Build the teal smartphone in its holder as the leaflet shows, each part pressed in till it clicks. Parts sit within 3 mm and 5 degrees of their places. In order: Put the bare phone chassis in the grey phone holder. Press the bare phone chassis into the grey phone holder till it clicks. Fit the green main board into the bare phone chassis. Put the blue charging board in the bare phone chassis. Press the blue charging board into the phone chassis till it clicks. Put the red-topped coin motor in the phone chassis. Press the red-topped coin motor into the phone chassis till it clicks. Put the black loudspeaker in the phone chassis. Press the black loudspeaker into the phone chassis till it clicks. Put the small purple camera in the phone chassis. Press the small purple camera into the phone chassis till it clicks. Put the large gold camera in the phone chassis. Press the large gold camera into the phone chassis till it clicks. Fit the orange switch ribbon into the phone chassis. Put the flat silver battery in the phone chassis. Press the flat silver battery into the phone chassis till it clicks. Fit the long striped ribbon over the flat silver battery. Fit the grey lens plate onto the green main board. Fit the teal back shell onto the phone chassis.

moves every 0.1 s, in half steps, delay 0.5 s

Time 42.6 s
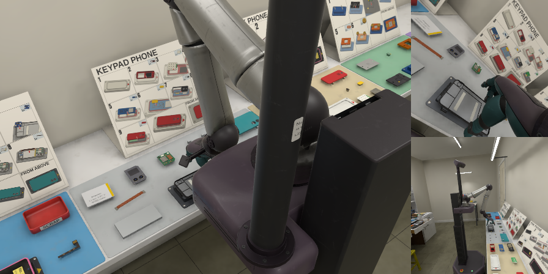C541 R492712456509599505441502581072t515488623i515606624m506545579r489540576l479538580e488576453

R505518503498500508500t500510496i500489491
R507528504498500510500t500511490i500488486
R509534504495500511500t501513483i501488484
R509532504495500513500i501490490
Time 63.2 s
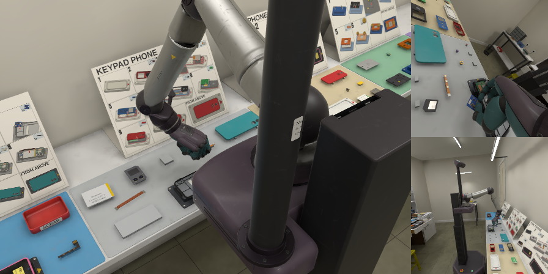C541 R487715471503600500596497474000t518535607i519554608m507545563r490543556l478542551e498587463

R483514441498552502500e558548536
R488518460500540502500e547540527
R495518478500528502500e529530517
R498516489e514522509
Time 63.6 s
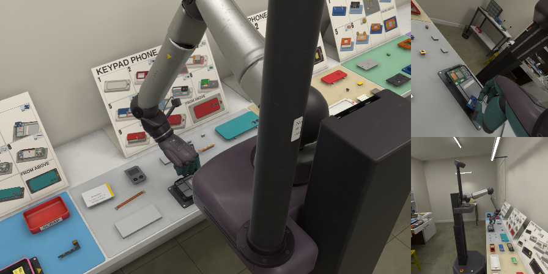C541 R481715454502600499580498441000t518535607i519554608m507545563r490543556l478542551e498587464

hold
hold
hold
hold
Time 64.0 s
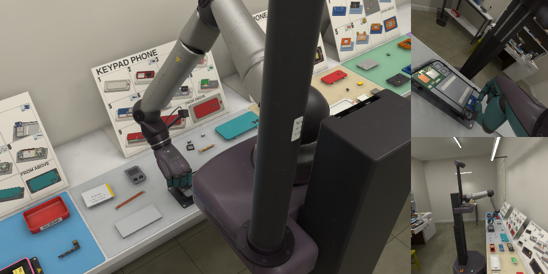C541 R478717445502600498561497421000t518535607i519554608m507545563r490543556l478542551e507594469

hold
hold
hold
R500500498502494500500
R500502498503488503500
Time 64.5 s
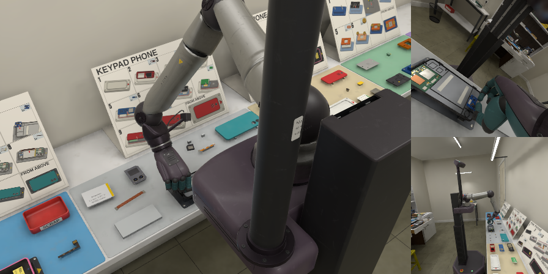C541 R478719444501600498558497418000t518535607i519554608m507545563r490543556l478542551e508597470

R500502498503488503500
R502504498
R502504498
R502508498
R502508500
R502508500
R502508500
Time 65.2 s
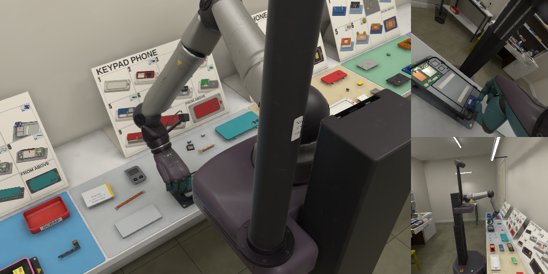C541 R477720444501600499562499421000t518535607i519554608m507545563r490543556l478542551e507596469

R500508498
R500510498
R502512498
hold
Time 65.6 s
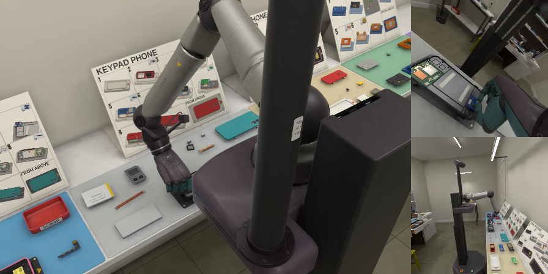C541 R477721444500600499562499422000t518535607i519554608m507545563r490543556l478542551e507597469

hold
hold
R502504498
R502500498
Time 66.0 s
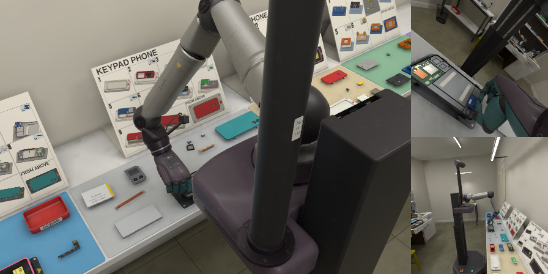C541 R477722444500600500562499422000t518535606i519554608m507545563r490543556l478542551e506598469

R500500500t499506498
R500500502
R502500502
R504500501
R505500497
R506500493
R502500492
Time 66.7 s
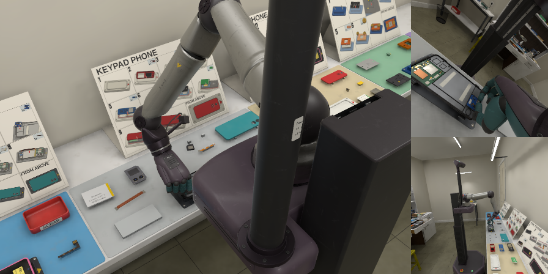C541 R477722444500600499562499422000t518535606i519554608m507545563r490543556l478542551e506598469

R499502494
R498502498
R500502500
R500504500
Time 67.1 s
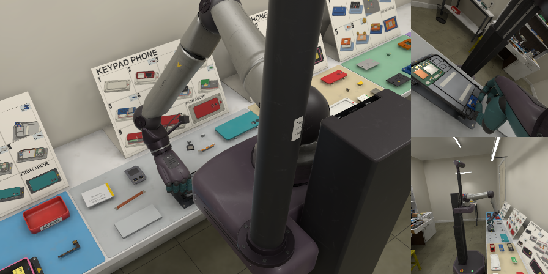C541 R477721444500600499562499422000t517535606i519554608m507545563r490543556l478542551e507598469

R500506500
R500510500
R500512500
hold
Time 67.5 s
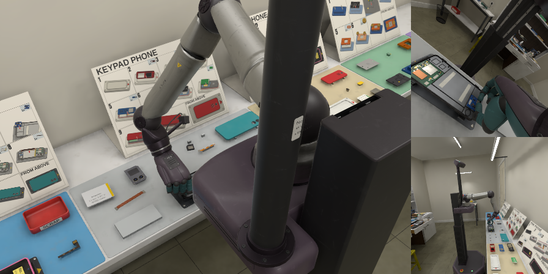C541 R478721444500600500562499422000t518535606i519554608m507545563r490543556l478542551e506598469

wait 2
R502506500
R502502500502500500500
R500496502
R500492502
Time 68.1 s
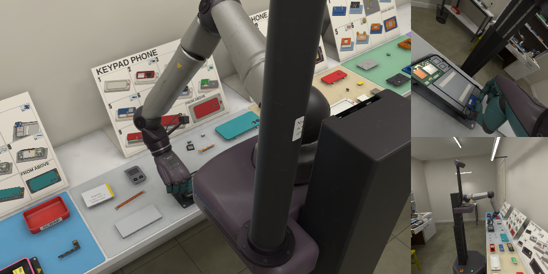C541 R477722444501600499562499422000t518535606i519554607m507545563r490543556l478542551e506598469

R500492502
hold
Rt500505498
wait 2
Ri501494496
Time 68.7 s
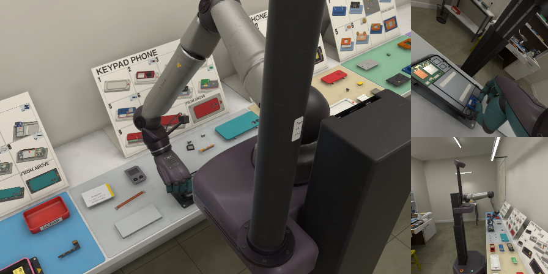C541 R477721445500600500562500422000t517535606i519554608m507545563r490543556l478542551e506598469

hold
hold
R502500498502508502500
R503500497502514502500
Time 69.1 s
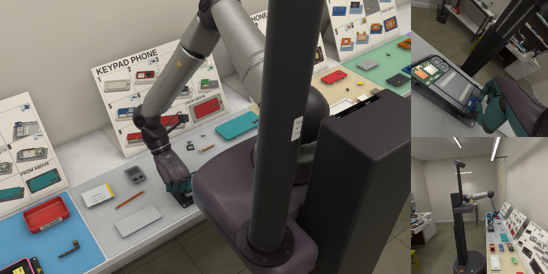C541 R477721445500600500562500422000t517534607i519554608m507545563r490543556l478542551e507597469

R505502497503520503500
R505502497503520503500
R505502497503516503500
R502504498
R502506498
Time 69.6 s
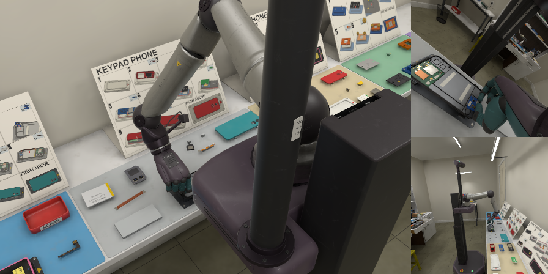C541 R477721445500600500562500421000t517534607i519554608m507545563r490543556l478542551e507597469

R500508498
R502510498
R502514498t501507497
hold
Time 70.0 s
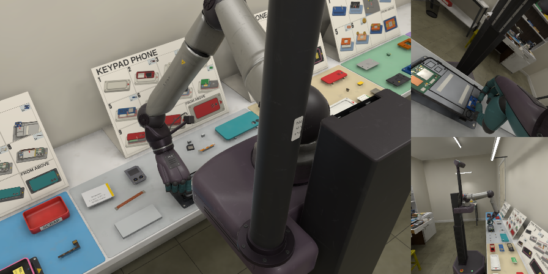C541 R478721444499600502553502415000t517534607i519553608m507545563r490543556l478542551e509596470

hold
hold
R502506498
R502500498
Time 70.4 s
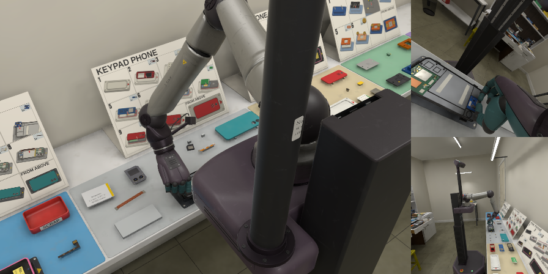C541 R478722444499600503551503414000t517534606i519554608m507545563r490543556l478542551e510597470

R500500500
R500500502
R502500502
R504502501
R505502497
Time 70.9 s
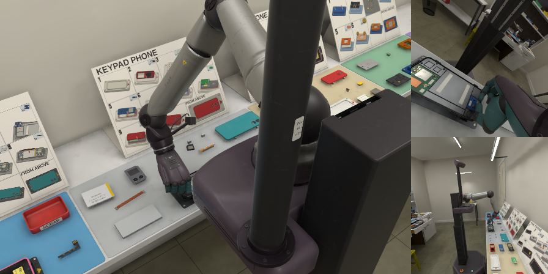C541 R477722444498600503552503414000t517535606i519554607m507545563r490543556l478542551e510597470

R506502493
R504502493
R499502494
R500502498
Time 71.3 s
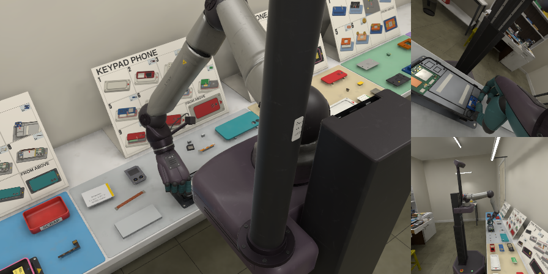C541 R477721444499600503552503414000t517535606i519554608m507545563r490543556l478542551e510597470

hold
R502504500
R502506500
R502510500
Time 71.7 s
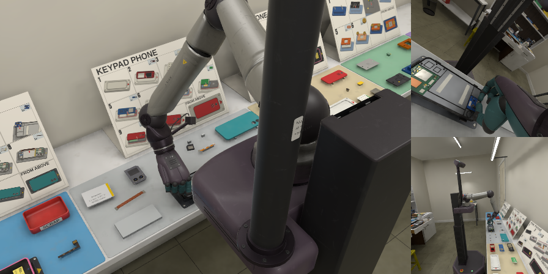C541 R478721444498600503551503414000t517534606i519554608m507545563r490543556l478542551e510596470

R502512498
hold
R502512498
hold
